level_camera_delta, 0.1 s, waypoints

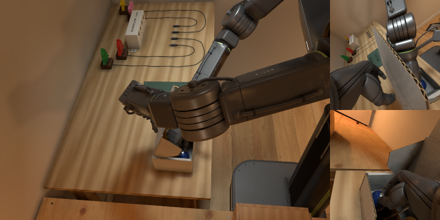R -29 923 545, 10 97 -23, -79 -6 -61, 2, tips 13 29 105, 13 50 105, 6 37 57, -8 34 51, -18 33 46. L -104 796 575, 9 96 -27, -6 -26 -96, 25, tips 12 -13 104, 12 -66 105, 5 -37 62, -8 -34 56, -18 -33 50. Base. Camera 983, -8 78 62, 100 10 0

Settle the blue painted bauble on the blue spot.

R500499500500501499498t500507498i501494498m500500499r499501499l500501499 L500501500500500500499t500500500m500500500r500500499l500500499 B500500500
